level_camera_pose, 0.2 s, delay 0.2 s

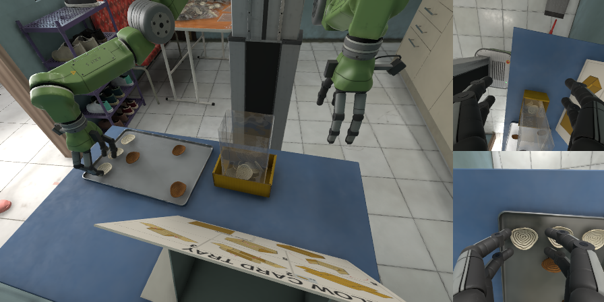R -419 519 455, 0 100 0, 22 0 98, 54, tips 19 -35 147, 18 35 147, -18 35 147, -18 -35 146. L 233 339 411, 0 100 0, -11 0 -99, 120, tips 19 68 146, 18 -68 147, -18 -68 147, -18 68 146. Base. Camera 555, -4 73 68, 100 5 0
R395630364500600500522500598054t500500500i500500500m500500500r500500500 L558585353500600500489500401120t500500500i500500500m500500500r500500500 B500500500

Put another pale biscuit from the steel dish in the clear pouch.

R395631362500600500522500598054 Lm500499500r500499500
